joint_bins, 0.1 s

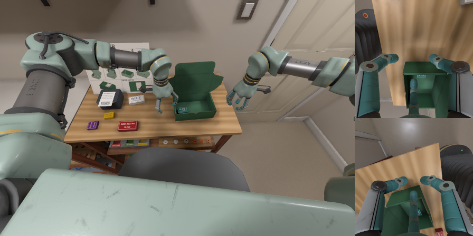R joints 95 42 -106 93 -115 92 61, 531 -253 975, 0 0 -100, -79 61 0, 33, tips 0 -24 146, 21 12 147, -21 12 146. L joints 95 28 -107 102 -115 89 89, 491 118 970, 0 0 -100, 74 67 0, 74, tips 0 45 147, 39 -23 146, -38 -22 146. Torso joints 434. Base. Head 6 56. Camera 98 7 1456, 54 6 -84, 11 -99 0

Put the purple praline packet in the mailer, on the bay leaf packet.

128 128 128 128 128 128 128 58 128 128 128 128 128 128 128 128 128 130 142 125 137 126 127 123 132 128 128 128 128 128 128 128 128 128 128 128 128 128 128 128
